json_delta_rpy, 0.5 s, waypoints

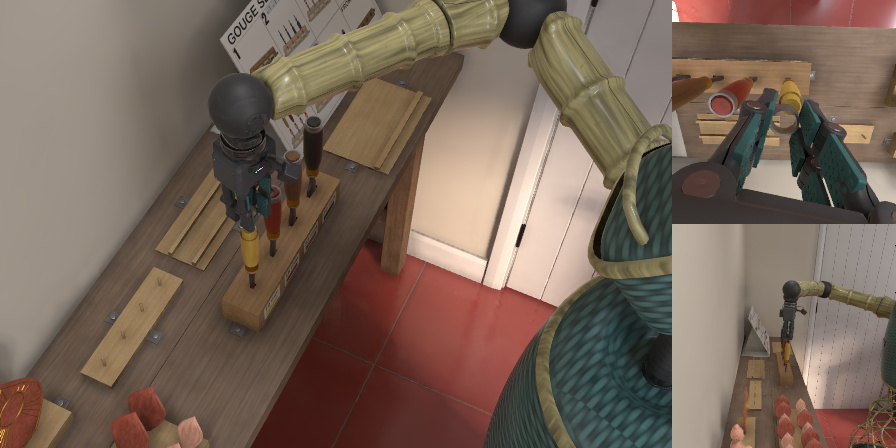R 670 86 267, 0 -1 -100, -12 99 -1, 24. Base. Camera -61 630 1497, 41 -41 -81, -68 -74 3

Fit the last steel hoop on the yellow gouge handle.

{"arm": {"position": {"x": -4.9, "y": 6.4, "z": -13.1}, "rotation": {"roll": 0.2, "pitch": 0.2, "yaw": 0.0}, "grip": 0.00}}
